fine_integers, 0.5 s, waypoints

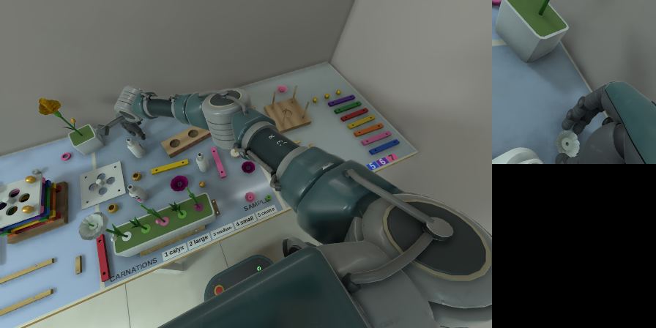R 712 129 23, 1 -1 -100, 88 47 0, 29, tips 15 19 124, 24 61 126, 6 65 125, -10 40 66, -21 39 60. Base. Head -26 60. Camera 115 -30 619, 44 -22 -87, -43 -90 0
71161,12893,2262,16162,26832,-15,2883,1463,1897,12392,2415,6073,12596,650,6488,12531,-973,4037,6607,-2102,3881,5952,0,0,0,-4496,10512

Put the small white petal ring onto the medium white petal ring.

70047,13076,10134,13331,28355,0,1302,1563,2697,12392,2356,6163,12540,650,6036,12442,-970,4038,6100,-2122,4007,5497,-3,-14,2,-4505,10502
